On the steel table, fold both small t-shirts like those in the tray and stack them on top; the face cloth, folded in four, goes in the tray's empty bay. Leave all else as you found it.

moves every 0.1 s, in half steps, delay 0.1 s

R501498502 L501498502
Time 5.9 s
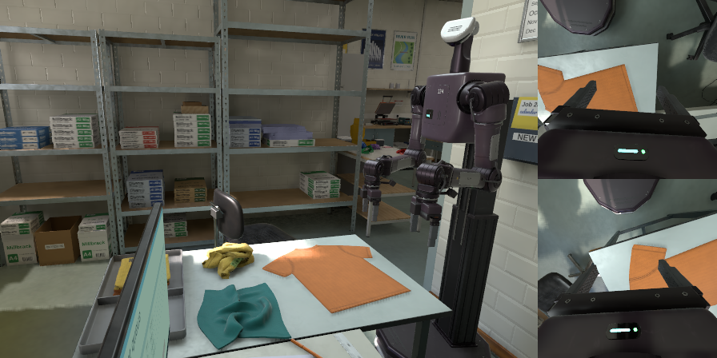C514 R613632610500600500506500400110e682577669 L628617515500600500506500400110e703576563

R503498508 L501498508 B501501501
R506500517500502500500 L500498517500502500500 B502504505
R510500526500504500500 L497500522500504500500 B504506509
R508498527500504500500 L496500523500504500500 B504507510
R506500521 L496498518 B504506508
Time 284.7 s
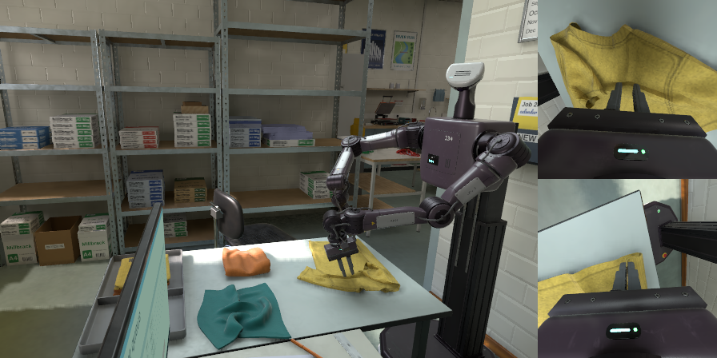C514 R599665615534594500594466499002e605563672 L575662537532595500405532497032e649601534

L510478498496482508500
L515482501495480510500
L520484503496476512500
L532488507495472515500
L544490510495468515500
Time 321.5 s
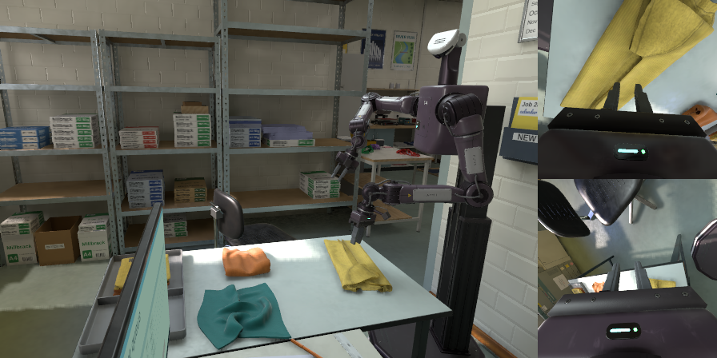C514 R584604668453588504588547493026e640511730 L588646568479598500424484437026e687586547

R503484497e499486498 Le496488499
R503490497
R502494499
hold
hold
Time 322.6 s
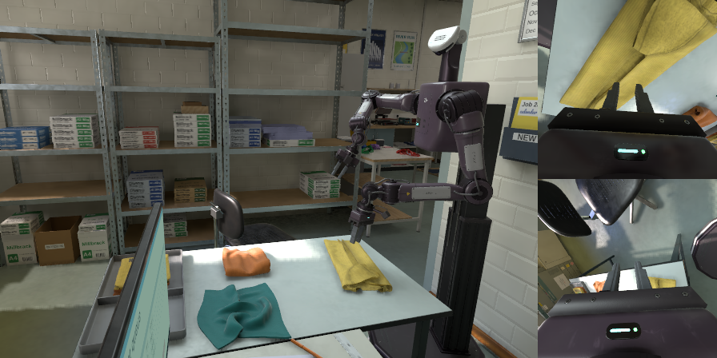C514 R584602668453588504588547493026e640507730 L587646572481598500428486432038e684584547

L498504554504472494500
L497506556504468492500
L495506557505466492500
L498508558505466492500
L499508556505466492500
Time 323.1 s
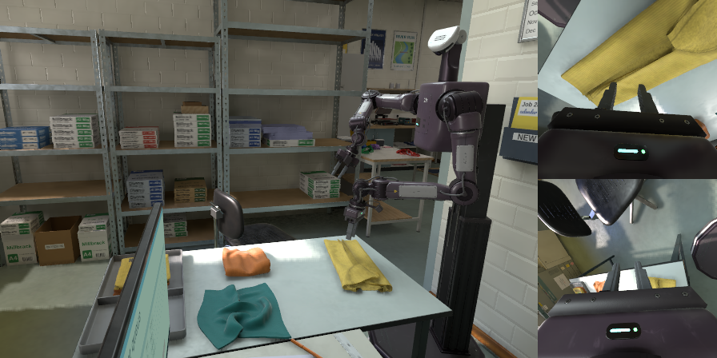C514 R584602668453588504588547493026e640507730 L586648587488599499451494413038e674585551

L499508551504468492500
L501508549504472494500
L499510545502474495500
L499512543501476496500
L500514540501478496500
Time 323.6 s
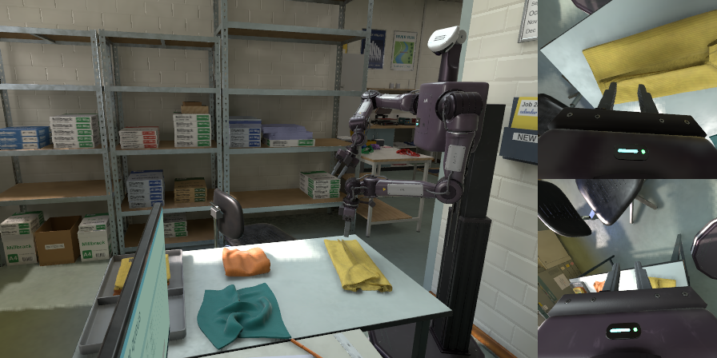C514 R584602668453588504588547493026e640507730 L586650600495600500475498403038e668586557

L502514540503480497500
L500514536501480497500
L499514532501480497500
L500512523501484497500
L502508516501488497500
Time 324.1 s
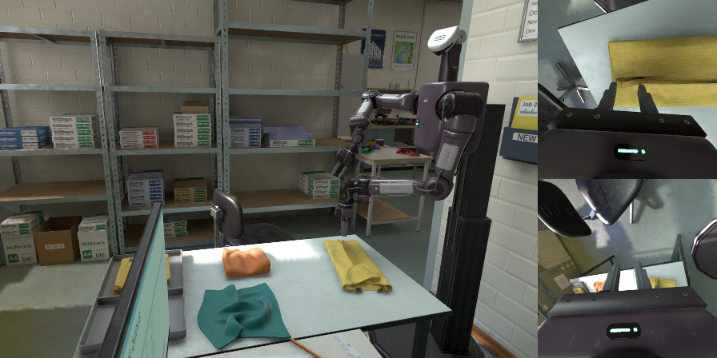C514 R584602668453588504588547492026e640507730 L586655612499600500497500400038e661584567

L502506512501492497500
L502504506
L500500500500498500500
hold
L502498499
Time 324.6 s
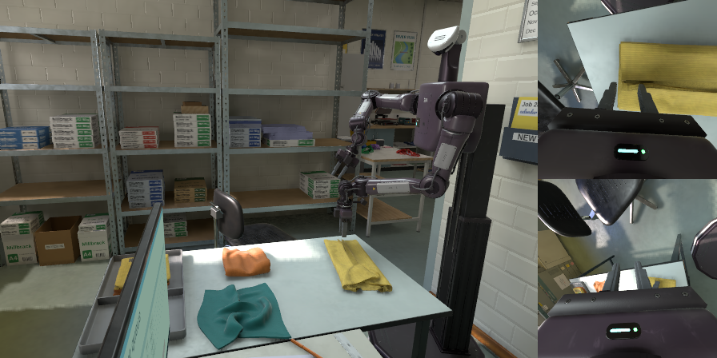C514 R584602668453588504588547493026e640507730 L586657614500600500502500400038e660584569

hold
hold
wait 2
L501502497e495498491
L500506500498500501500
L500512500496500501500
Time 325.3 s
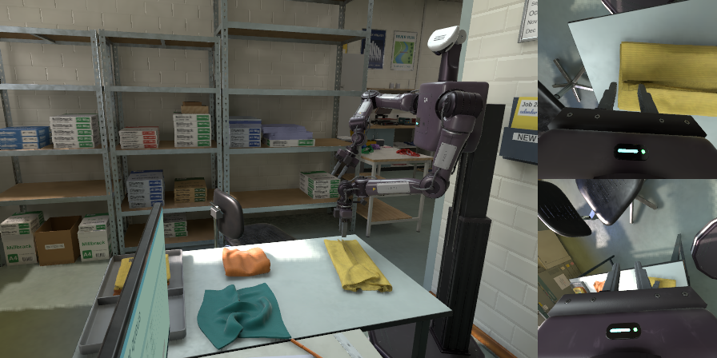C514 R584602668453588504588547492026e640507730 L586657615500600499502499400038e660584568

L501518502494500500500
L501522502494500500500
L500520500494500500500
L501520497
L501520497498500501500
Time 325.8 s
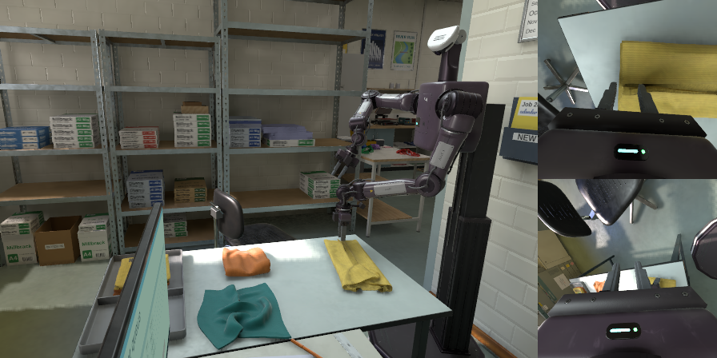C514 R584602668453588504588547492026e640507730 L585663615500600493502493400038e656583569

L501518497
L502514499
L502510499
L501508497
hold
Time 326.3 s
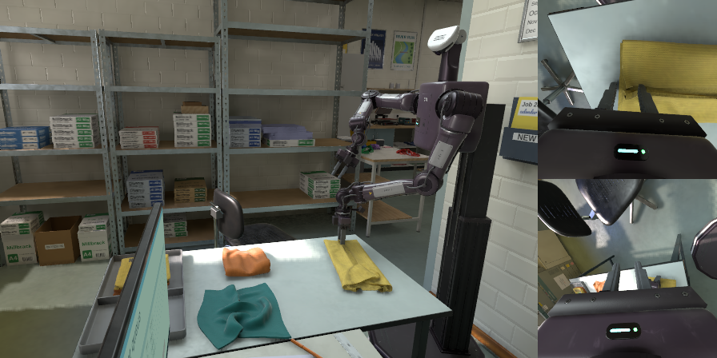C514 R584602668453588504588547493026e640507730 L585667615500600493502493400038e655582571

hold
hold
L503502497500500500497
hold
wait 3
L503500497500500500497
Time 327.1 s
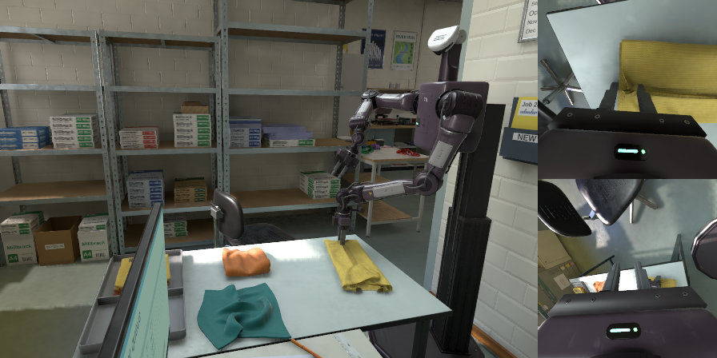C514 R584602668453588504588547493026e640507730 L585667615500600493502493400035e655582571

hold
L501502497502500499497
hold
L504502499500500500497
hold
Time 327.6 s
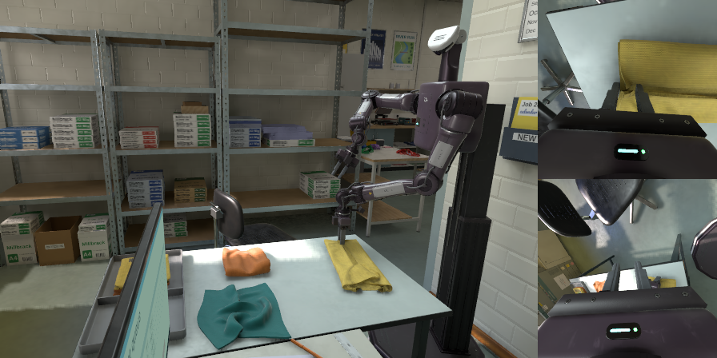C514 R584602668453588504588547493026e640507730 L585667615500600493502493400027e655582571

L503502497500500500497
hold
L504502499502500499497
hold
L502502499500500500497
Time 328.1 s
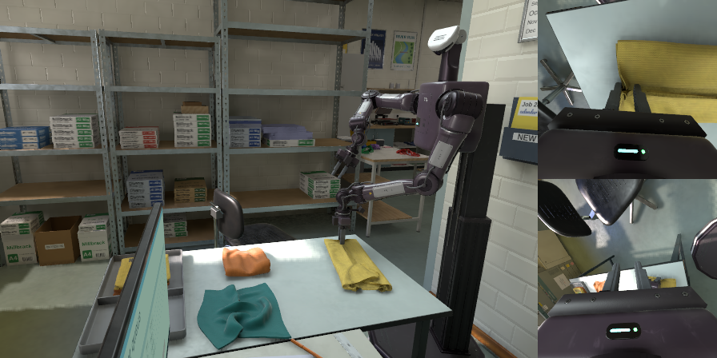C514 R584602668453588504588547493026e640507730 L585667615500600493502493400022e655582571

hold
L503502497502500499497
hold
L503502497500500500497
hold
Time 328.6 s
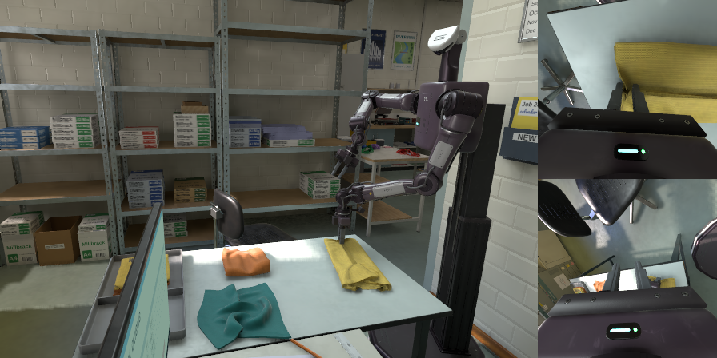C514 R584602668453588504588547492026e640507730 L585667615500600493502493400015e655582571

L503502497500500500497
hold
L503504497500500500497
hold
L503502497500500500497
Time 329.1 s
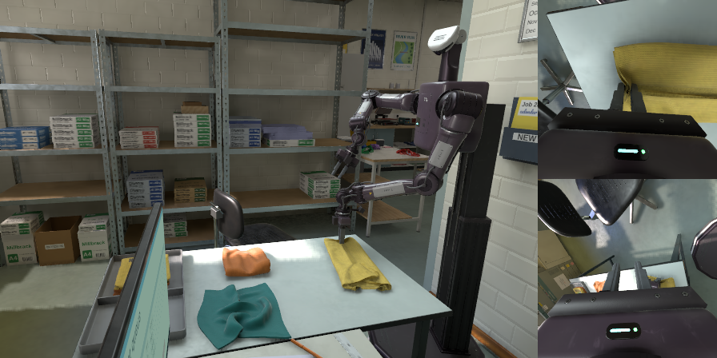C514 R584602668453588504588547493026e640507730 L585667615499600493502493400011e655582571

hold
L503504497502500499497
hold
hold
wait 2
L503504497500500500507
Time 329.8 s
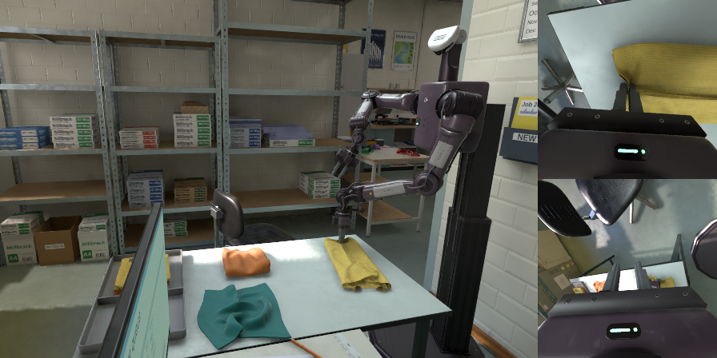C514 R584602668453588504588547493026e640507730 L585667615500600493502493400004e655582571

Le489500487
Le483500476
Le482500479
Le481500483
Le479498484
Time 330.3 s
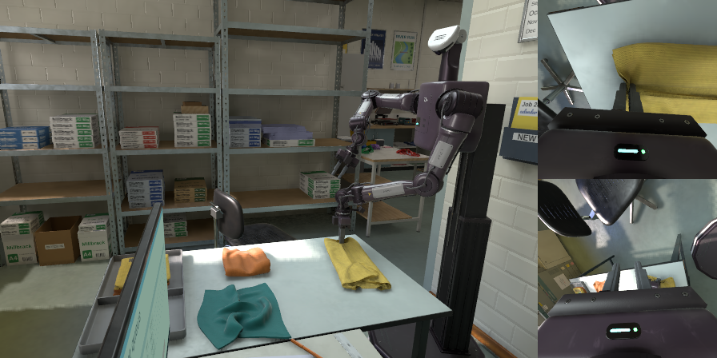C514 R584602668453588504588547493026e640507729 L585667616499600493502493400005e652582565

Le476496487
Le474494488
Le471494491
Le469492492
Le466490493
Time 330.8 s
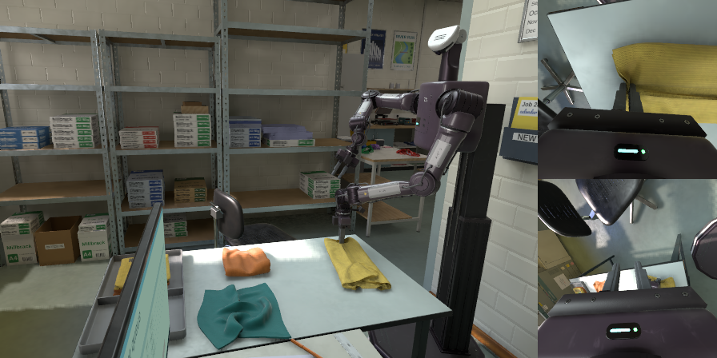C514 R584602668453588504588547493026e640507730 L585667616499600493502493400005e646581561

Le464488494
Le463486497
Le459484498
Le457482499
Le458480500
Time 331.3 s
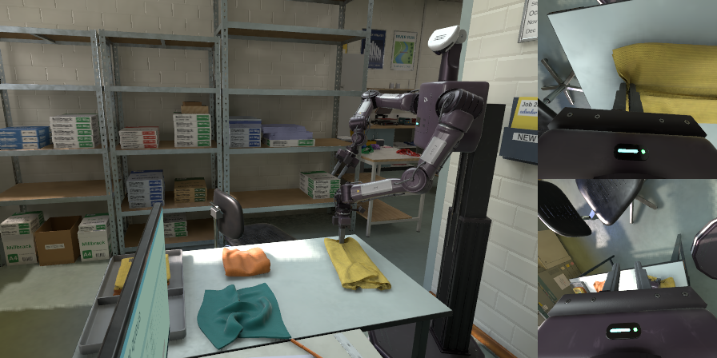C514 R584602668453588504588547493026e640507730 L585667616499600493502493400005e636577559

Le456476503
Le455474504
Le444466503
L502504493499500498500e451468507
Le459470511
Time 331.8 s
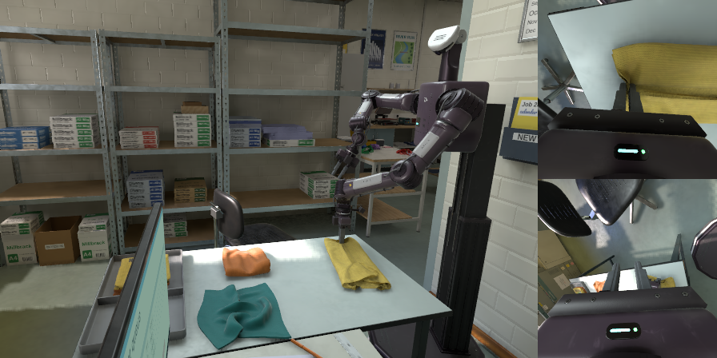C514 R584602668453588504588547492026e640507730 L585667616499600493502493400005e628572559

Le461470510
Le464470511
Le467468514
Le469468515
L502498493
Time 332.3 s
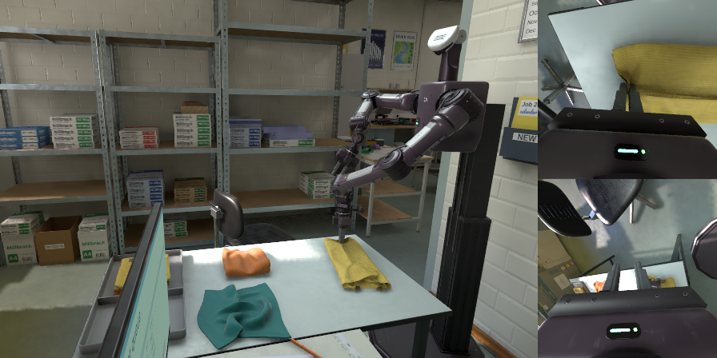C514 R584601668453588504588547492026e640507730 L585667616500600493502493400005e618564560

L502492489
L503478484497500499500
L504464482496500499500
L503452473e485484471
L504442464498500501500e484482461
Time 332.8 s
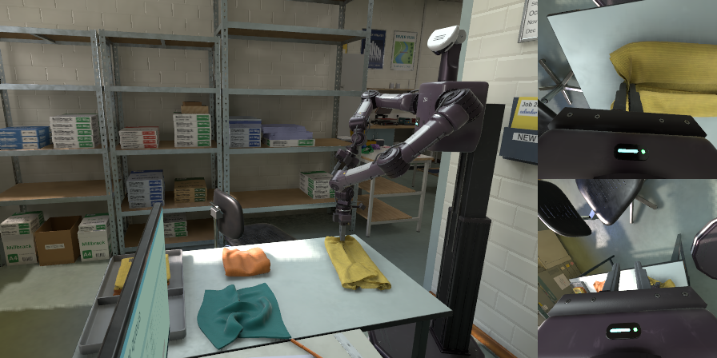C514 R584602668453588504588547493026e640507730 L585661612500600491502491400004e615561557

L503438456e489482451
L504438452
L502440448502500499500
L504442445504500499500e490464438
L505442443506500498500e484448433
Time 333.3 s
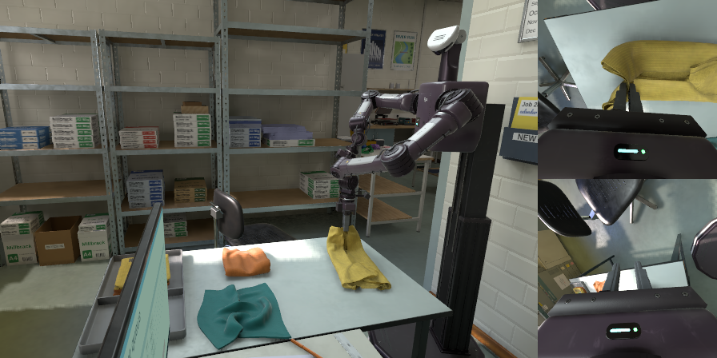C514 R584602668453588504588547493026e640507730 L585643598499600492502492400004e611554537

L505442443508500499500e487440430
L505444443508500499500e497438427
L505444443510500498500e504436428
L506452440513500500500e521448424
L505460438515500499500e540464422
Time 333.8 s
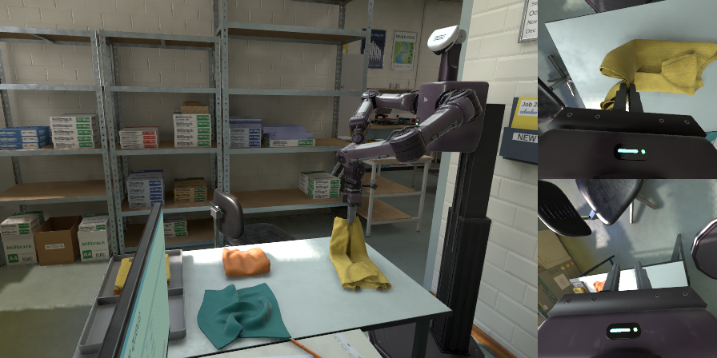C514 R584602668453588504588547493026e640507730 L586628582500600501502501400004e612537516

L506470434517500500500e554470421
L506478430521500499500
L508488427521500499500
L505496426522500501500
L505506426520500501500
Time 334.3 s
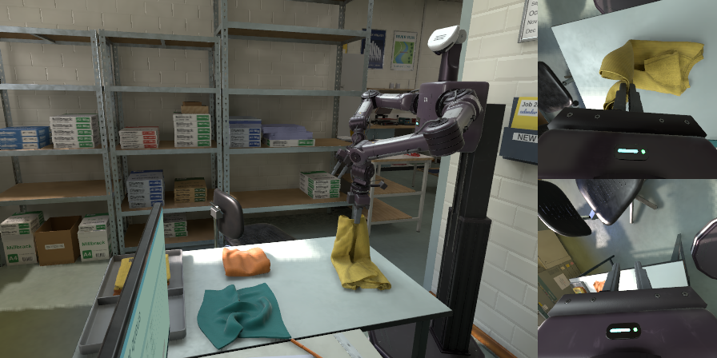C514 R584601668453588504588547493026e640507730 L587623565501598518502518402004e626530498

L505514426520500501500
L506520430519500500500
L506524434519500500500
L505532437520500501500
L505540438520500501500
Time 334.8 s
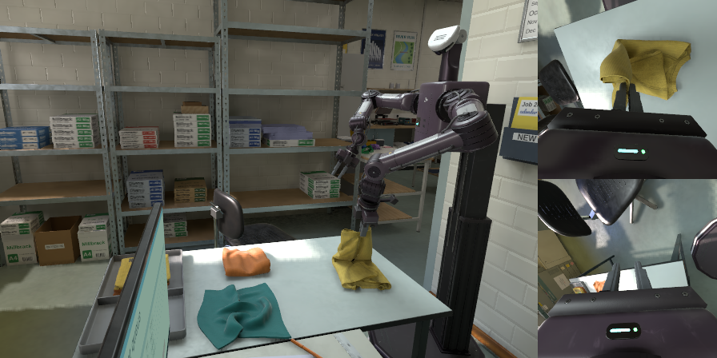C514 R584601668453588504588547493026e640507730 L587628545501593536502536407004e641524488

L507546442519500500500
L506550447519498500500
L504556454518498502500
L504560458518500502500
L505560466517500500500
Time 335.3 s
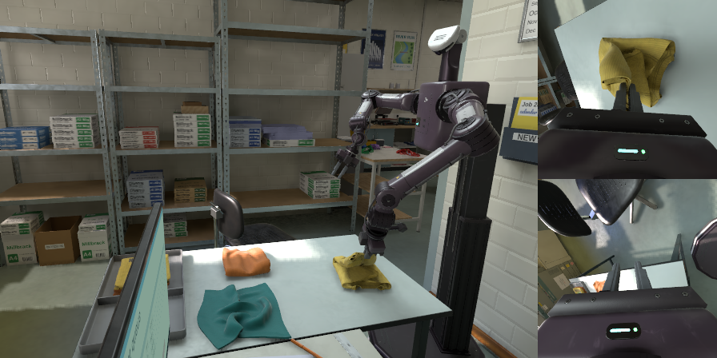C514 R584601668453588504588547493026e640507730 L588645529501584554502554416004e642531490

L505560473515500499500
L504552482511500500500
L502542489509500501500
L502530493507500502500
L503518497
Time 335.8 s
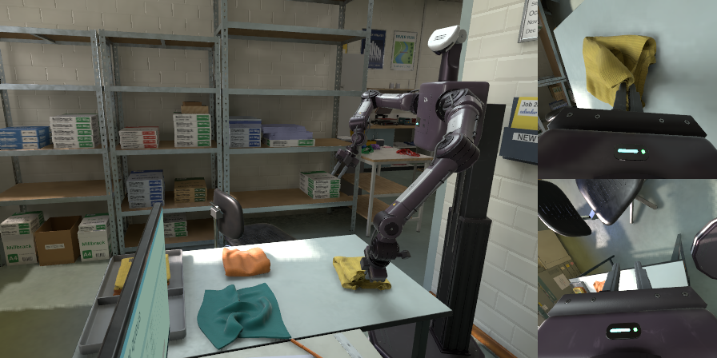C514 R584602668453588504588547493026e640507730 L588658524501577564502564423004e635543498

L504508499500498500500
hold
L501498502500500500500
hold
hold
